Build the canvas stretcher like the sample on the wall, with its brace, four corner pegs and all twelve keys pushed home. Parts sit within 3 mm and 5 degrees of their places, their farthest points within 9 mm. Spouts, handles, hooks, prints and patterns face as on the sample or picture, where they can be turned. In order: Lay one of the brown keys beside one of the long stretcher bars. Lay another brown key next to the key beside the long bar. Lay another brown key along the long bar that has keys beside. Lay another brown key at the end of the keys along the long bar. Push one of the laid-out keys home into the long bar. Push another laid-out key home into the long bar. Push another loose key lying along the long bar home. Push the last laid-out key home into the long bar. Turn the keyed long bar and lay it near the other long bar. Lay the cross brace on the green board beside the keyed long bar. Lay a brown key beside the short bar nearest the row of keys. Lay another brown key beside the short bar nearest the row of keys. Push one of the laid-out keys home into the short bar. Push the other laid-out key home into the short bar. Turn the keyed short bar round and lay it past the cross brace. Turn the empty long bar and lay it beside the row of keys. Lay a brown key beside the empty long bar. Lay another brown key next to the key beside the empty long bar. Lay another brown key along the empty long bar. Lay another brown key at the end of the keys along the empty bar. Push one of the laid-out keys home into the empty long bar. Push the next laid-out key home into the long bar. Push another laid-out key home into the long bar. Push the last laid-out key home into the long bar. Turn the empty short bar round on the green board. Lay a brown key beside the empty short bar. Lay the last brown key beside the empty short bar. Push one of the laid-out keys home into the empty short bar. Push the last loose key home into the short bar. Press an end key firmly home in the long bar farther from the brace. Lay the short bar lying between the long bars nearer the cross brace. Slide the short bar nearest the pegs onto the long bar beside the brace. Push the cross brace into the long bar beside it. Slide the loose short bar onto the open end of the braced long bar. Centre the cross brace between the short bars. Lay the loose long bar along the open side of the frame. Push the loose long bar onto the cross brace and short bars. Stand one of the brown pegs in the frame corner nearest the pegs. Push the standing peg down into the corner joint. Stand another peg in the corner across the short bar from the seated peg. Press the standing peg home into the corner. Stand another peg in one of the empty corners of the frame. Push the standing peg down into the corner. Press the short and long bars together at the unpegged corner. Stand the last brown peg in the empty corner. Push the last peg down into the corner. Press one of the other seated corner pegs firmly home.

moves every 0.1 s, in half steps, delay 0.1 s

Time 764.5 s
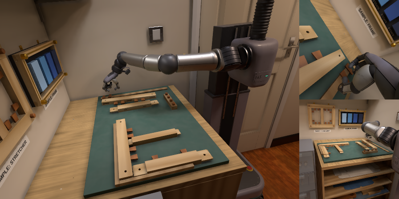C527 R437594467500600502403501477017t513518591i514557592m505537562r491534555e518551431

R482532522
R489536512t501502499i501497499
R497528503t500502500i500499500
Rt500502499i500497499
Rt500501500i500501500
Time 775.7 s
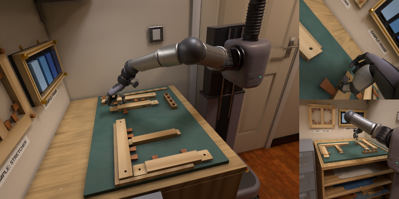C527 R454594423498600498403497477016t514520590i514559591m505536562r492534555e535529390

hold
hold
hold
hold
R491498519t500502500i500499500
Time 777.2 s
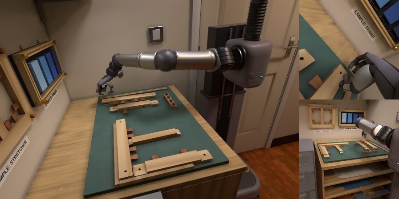C527 R430593457499600499402499479012t514523590i514557592m505537563r492534555e512547424

R463528560
R478536536
R491538517
R497528506
hold
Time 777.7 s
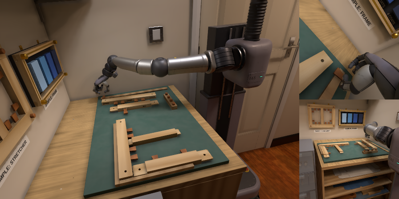C527 R423599468500600500402500480012t514523590i514557592m505537563r492534555e510556438

hold
hold
hold
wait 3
R504496496
hold
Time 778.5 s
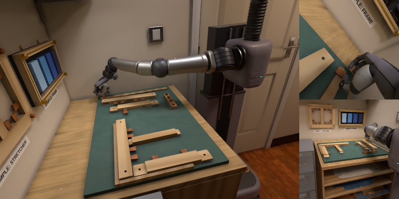C527 R423601468500600500402500480012t514523590i514557592m505537563r492534555e510556438

hold
R503498497
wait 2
R506508500
R507518499
R507522499
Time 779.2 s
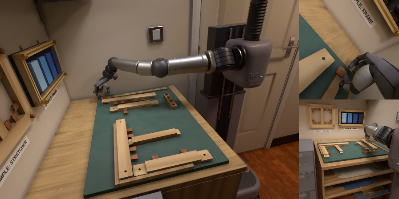C527 R423601468500600500402500480012t514523590i514557592m505537563r492534555e510556437

R507520499
R504514499
hold
hold
Rt500504500i500495499
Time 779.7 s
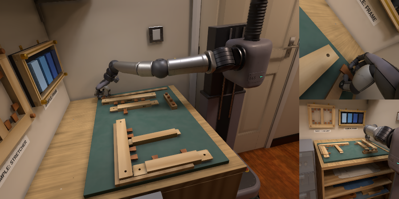C527 R424605468500600500402500480012t514523590i514557592m505537563r492534555e510556437

Rt500505500
Ri501495500
Ri500495500
Rt500498499i500499499m500500499
Rt500500499i500498498m500500497r500500498
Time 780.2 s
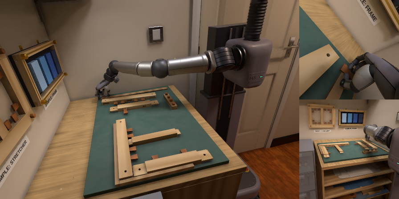C527 R424605468500600500402500480006t514526591i515552592m505536563r492534555e510557437

hold
Rt500503499i500497499m500500497r500500497
Rm500500497
Rr500500498
Rt501503500i500498500m500500498r500501498
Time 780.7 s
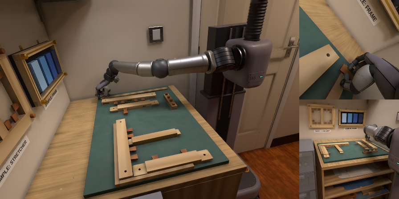C527 R424605468500600500402500480005t514526590i515550591m505537558r492534552e510557437

Rm500500498
hold
R503488497r500501499
R503464497t501502499
R516444488t501503499i501497499
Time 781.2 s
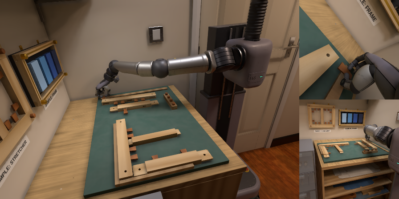C527 R424604468500600500402500480004t515527590i515550591m505537556r491535550e510556436

R542432472
R573442450501502501500t500503499
R598462433e535420366
R614484421e549418369
R623498416e563426376
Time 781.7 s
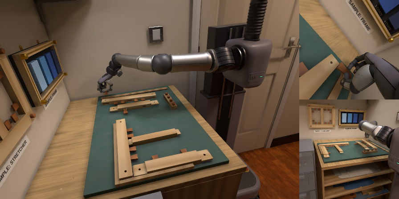C527 R432594462498600500402498481004t515527590i516550592m505537556r491536549e512546421

R625504414e571434387
R628502414e579442396
R626502416e586452404
R625500417500500497500
R625500417
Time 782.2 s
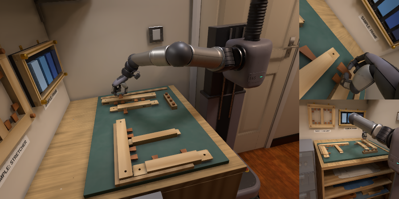C527 R457593445498600500402498481004t515527590i516550592m505537556r491536549e527532398

R623500418
R614504424
R600508434
R576518450
R551534467
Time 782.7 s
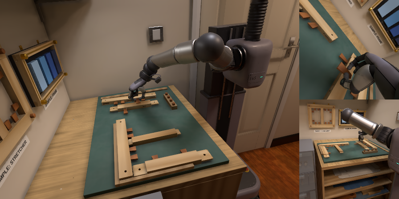C527 R482594428499600500402499481004t515527590i516550592m505537556r491536549e550526381

R528546483
R513552494
R506542497
R503526500
R503510500500502500500
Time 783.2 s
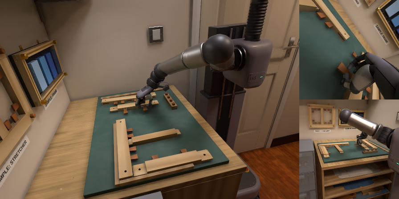C527 R486603425500600500402500481004t515527590i516550592m505537556r491536549e551528380

R503502500
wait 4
R501498501
hold
R500500503
hold
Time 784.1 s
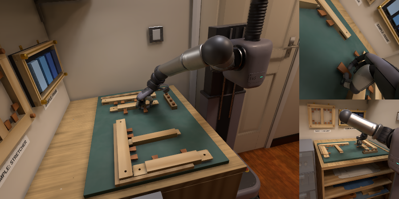C527 R486604425500600500402500482004t515527590i516550592m505537556r491536549e551528380

hold
hold
R503498506496500501500
R504498513493502501500
R503498519491502502500
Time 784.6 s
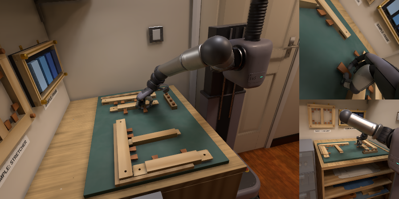C527 R486604425499600499402499482004t515527590i516550592m505537556r491536549e550528380

R503500521491502502500
R502500520
R502498517496502501500
R499498514
R501498513
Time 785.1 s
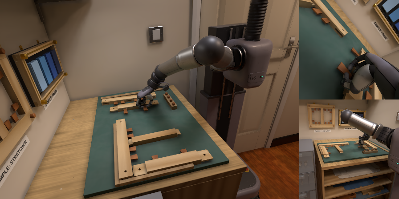C527 R486604429498600495401498483004t515527590i516550592m505537556r491536549e546528382

hold
R501498504
hold
hold
R501498504
R501498507
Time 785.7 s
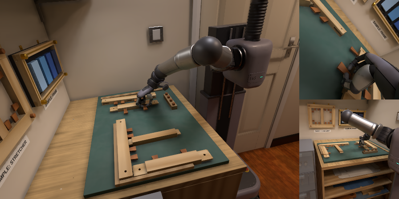C527 R486604430498600494401497484004t515527590i516550592m505537556r491536549e544529383

hold
hold
hold
hold
Rt500502499i500498499
Rt500499500i500499500
